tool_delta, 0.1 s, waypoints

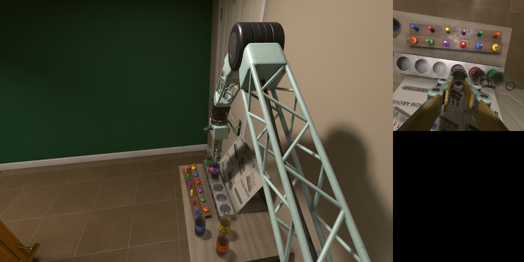R 123 727 890, 0 100 1, -17 -1 99, 27. Base. Camera 967, 0 52 85, 100 0 0

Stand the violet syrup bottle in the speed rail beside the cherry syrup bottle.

R499498514501500500474 B500500500
